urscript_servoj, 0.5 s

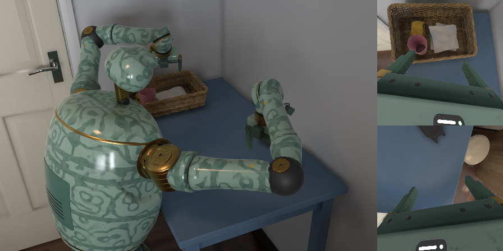R joints 128 66 -88 120 -120 130 -172, 450 -299 958, -1 0 -100, 3 -100 0, 110. L joints 151 49 -110 117 -140 135 -117, 520 308 1035, 33 46 -83, 81 -58 0, 110. Torso joints 163. Base. Camera -359 -988 1707, 52 68 -52, 78 -63 -5
servoj([2.2273, 1.1486, -1.5348, 2.0913, -2.0859, 2.2739, -3.0095]) # right
rq_move(1) # right
servoj([2.6386, 0.8500, -1.9113, 2.0346, -2.4497, 2.3503, -2.0462]) # left
rq_move(1) # left
set_torso([0.163])
set_base([0.000, 0.000, 0.0000])

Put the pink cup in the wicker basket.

servoj([2.2269, 1.1493, -1.5340, 2.0911, -2.0849, 2.2733, -3.0097]) # right
servoj([2.6388, 0.8190, -1.9002, 2.0106, -2.4369, 2.3538, -2.0427]) # left
rq_move(0) # left
set_base([0.000, 0.000, -0.0002])
